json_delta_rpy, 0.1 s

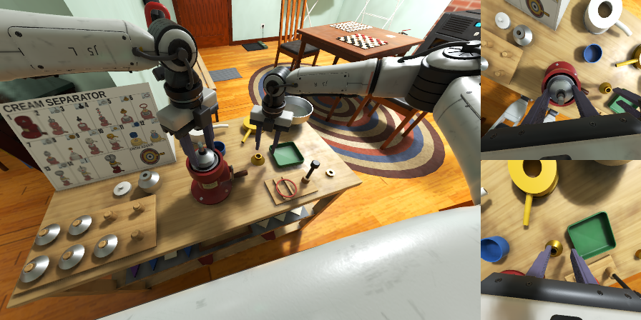R 528 -227 57, 0 0 -100, -56 -83 0, 50. L 456 5 174, 0 0 -100, 66 -76 0, 57. Base. Head -15 52. Camera 143 -20 519, 60 -16 -78, -26 -96 0

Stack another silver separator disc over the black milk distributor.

{"left": {"position": {"x": 0.0, "y": 0.1, "z": -3.0}, "grip": 0.41}}
